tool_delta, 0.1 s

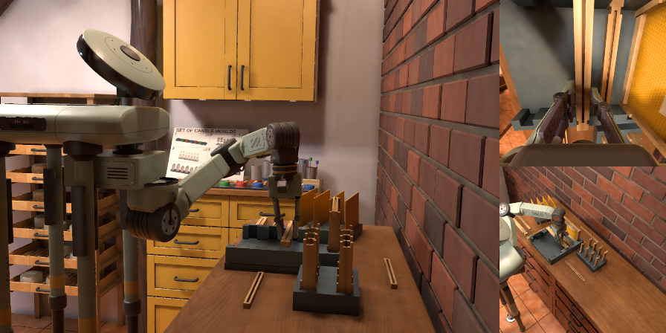R 105 327 1320, 8 100 -1, 98 -8 -17, 24. Base. Camera 411, 0 12 99, 100 -2 0

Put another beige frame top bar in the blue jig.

R501500501499500500476 B500500500
